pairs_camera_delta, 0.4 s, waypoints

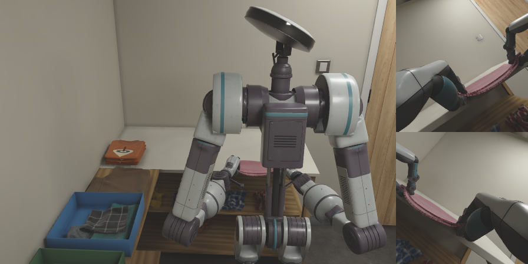R 432 205 1987, -17 28 94, -15 -95 26, 1, tips 23 43 154, 32 64 155, 6 65 155. L 210 201 1994, 25 30 92, -20 95 -25, 1, tips 21 -42 153, 30 -62 155, 3 -63 155. Base. Camera 1815, 0 -91 -41

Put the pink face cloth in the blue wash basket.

R: position x=+1 y=-33 z=-1 rotation rx=-2.8 ry=+0.4 rz=-0.8 grip=-1 thumb thumb_x=+4 thumb_y=+37 thumb_z=-16 index index_x=-4 index_y=-25 index_z=-12 middle middle_x=+1 middle_y=-11 middle_z=-6 | L: position x=+1 y=-32 z=-1 rotation rx=-2.3 ry=-0.7 rz=+0.9 grip=-1 thumb thumb_x=+4 thumb_y=-35 thumb_z=-14 index index_x=-2 index_y=+24 index_z=-12 middle middle_x=+3 middle_y=+12 middle_z=-6 | base forward=+0 left=+0 turn_left=+0.0
